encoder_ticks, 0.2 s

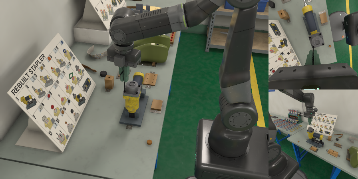R joints -4 17 91 0 72 107, 470 -35 1026, 0 0 -100, -97 22 0, 3. Torso joints 403. Base. Camera 261 821 1673, 15 -77 -62, -98 -20 1
1999,2243,3084,2047,2864,3268,3,403,0,0,2048

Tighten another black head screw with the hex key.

2000,2243,3085,2047,2863,2971,0,403,0,0,2048
